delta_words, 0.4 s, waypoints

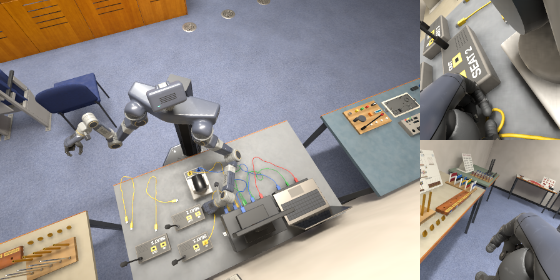R -794 1162 459, -16 88 -44, -87 -34 -35, 18, tips 15 24 124, 15 70 126, 6 44 74, -10 40 66, -21 39 59. L -9 1468 200, 1 100 0, 93 -1 37, 0, tips 18 -36 106, 19 -57 107, 7 -44 68, -10 -42 59, -21 -39 54. Base. Camera 1477, 0 90 43, 100 0 0

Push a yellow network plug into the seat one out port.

R right 0 open 1t500500500i500500500m500500500r500500500l500500500 L right 0 open 13t500508500i497487500m500501505r500501505l500500505 B500500500
